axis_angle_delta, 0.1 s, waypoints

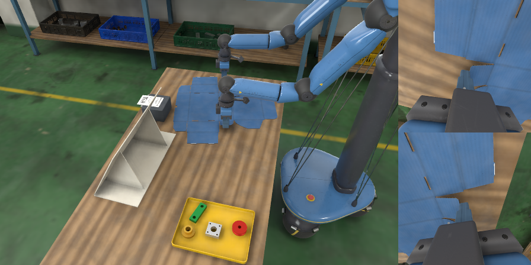R 629 -174 44, 1 -1 -100, 11 -99 1, 0. L 582 206 43, 0 1 -100, 12 -99 -1, 0. Base. Camera 491 1297 1027, 14 -71 -69, -99 -16 -4

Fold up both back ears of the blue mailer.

right position: 0.0 -0.7 -0.1; rotation: 0.77 -0.04 0.64 0.9
left position: 0.0 0.7 -0.1; rotation: -0.80 -0.46 0.39 0.7
base: 0.0 0.0 0.0
